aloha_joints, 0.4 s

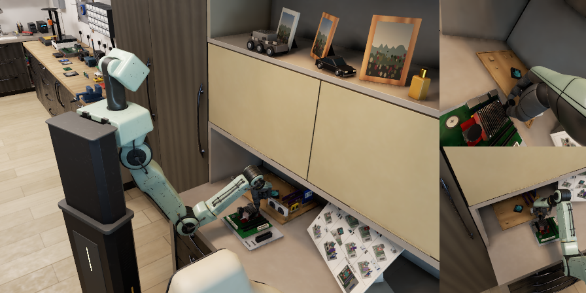R joints 38 20 106 24 -96 -33, 573 -262 87, 0 0 -100, 100 7 0, 6, tips 14 38 149, 26 72 151, 8 54 85, -14 50 75. Torso joints 552. Base. Camera -702 -895 1148, 73 49 -47, 56 -83 1
[0.663, 0.344, 1.859, 0.417, -1.682, -0.574, 0.05, 0.014, 0.038, 0.149, 0.026, 0.072, 0.151, 0.008, 0.054, 0.085, -0.014, 0.050, 0.075, 0.552, 0.000, 0.000, 0.000]

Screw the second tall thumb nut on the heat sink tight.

[0.662, 0.343, 1.861, 0.415, -1.683, -0.573, 0.06, 0.021, 0.036, 0.149, 0.021, 0.076, 0.151, 0.008, 0.053, 0.084, -0.014, 0.050, 0.075, 0.552, 0.000, 0.000, 0.000]
